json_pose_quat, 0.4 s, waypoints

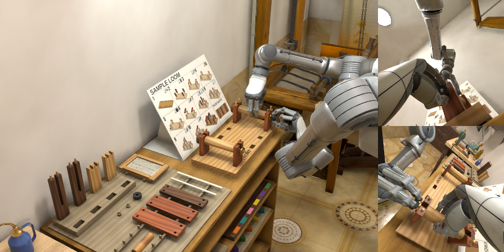R 662 -21 849, 3 -8 -100, -39 92 -9, 26, tips 15 26 134, 26 68 135, 7 68 135, -11 47 60. L 591 -57 840, 92 40 -1, -3 5 -100, 24, tips 15 -30 135, 26 -70 136, 7 -69 136, -11 -44 71. Base. Camera -424 1069 1678, 71 -49 -51, -58 -81 -2
{"right": {"position": [0.662, -0.021, 0.849], "rotation": [0.007, -0.198, 0.979, -0.043], "gripper": 0.026, "thumb": [0.015, 0.026, 0.134], "index": [0.026, 0.068, 0.135], "middle": [0.007, 0.068, 0.135], "ring": [-0.011, 0.047, 0.060]}, "left": {"position": [0.591, -0.057, 0.840], "rotation": [0.600, -0.583, 0.405, -0.370], "gripper": 0.024, "thumb": [0.015, -0.030, 0.135], "index": [0.026, -0.070, 0.136], "middle": [0.007, -0.069, 0.136], "ring": [-0.011, -0.044, 0.071]}, "base": [0.000, 0.000, 0.000]}

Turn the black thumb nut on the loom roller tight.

{"right": {"position": [0.663, -0.021, 0.849], "gripper": 0.011, "thumb": [0.010, 0.047, 0.129], "index": [0.024, 0.056, 0.132], "middle": [0.006, 0.060, 0.132], "ring": [-0.012, 0.047, 0.060]}, "left": {"position": [0.592, -0.055, 0.839], "rotation": [0.687, -0.418, 0.576, -0.149], "gripper": 0.006, "thumb": [0.017, -0.052, 0.127], "index": [0.024, -0.057, 0.132], "middle": [0.007, -0.058, 0.131], "ring": [-0.011, -0.044, 0.068]}}
